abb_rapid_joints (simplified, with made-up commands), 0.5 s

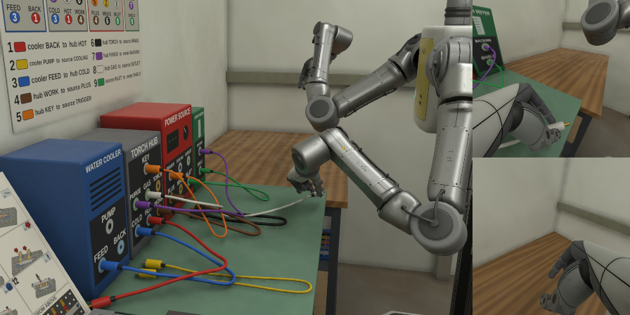R joints 57 -5 49 131 -42 -116 6, 505 -441 293, 37 21 -91, 43 -90 -3, 18, tips 15 27 134, 16 75 136, 7 47 80, -11 43 71. L joints 3 33 -20 133 65 -78 18, 401 112 48, -41 -43 -80, -75 66 3, 1, tips 17 -40 134, 17 -66 135, 7 -48 68, -11 -47 60. Torso joints 740. Base. Camera 330 1410 507, 22 -94 -27, -97 -23 0
T_ROB_R: MoveAbsJ [56.9,-5.1,49.0,130.7,-41.7,-115.7,6.1], v10, fine, tool0;
T_ROB_R: g_MoveTo 17.6;
T_ROB_R: Set_thumb [14.8,27.4,133.8];
T_ROB_R: Set_index [16.4,75.4,135.5];
T_ROB_R: Set_middle [6.7,46.9,80.3];
T_ROB_R: Set_ring [-10.5,43.3,71.3];
T_ROB_L: MoveAbsJ [3.2,33.1,-20.2,132.7,65.3,-77.5,18.2], v10, fine, tool0;
T_ROB_L: g_MoveTo 1.2;
T_ROB_L: Set_thumb [16.8,-39.7,133.7];
T_ROB_L: Set_index [17.1,-65.8,135.0];
T_ROB_L: Set_middle [6.9,-48.3,67.7];
T_ROB_L: Set_ring [-10.7,-47.0,59.6];
Set_torso [739.6];
Set_base [0.0,0.0,0.0];

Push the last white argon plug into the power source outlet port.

T_ROB_R: MoveAbsJ [56.9,-5.0,49.1,130.7,-41.6,-115.7,6.1], v10, fine, tool0;
T_ROB_R: Set_thumb [14.6,27.5,133.8];
T_ROB_R: Set_index [16.0,75.5,135.9];
T_ROB_R: Set_middle [6.7,47.0,80.0];
T_ROB_R: Set_ring [-10.5,43.3,71.1];
T_ROB_L: MoveAbsJ [2.8,30.4,-19.8,136.5,57.7,-78.5,27.4], v50, fine, tool0;
T_ROB_L: g_MoveTo 0.0;
T_ROB_L: Set_thumb [15.8,-47.6,131.7];
T_ROB_L: Set_index [18.1,-56.9,132.0];
T_ROB_L: Set_middle [6.8,-48.9,68.2];
T_ROB_L: Set_ring [-10.7,-47.1,59.5];
Set_base [0.2,0.0,0.0];
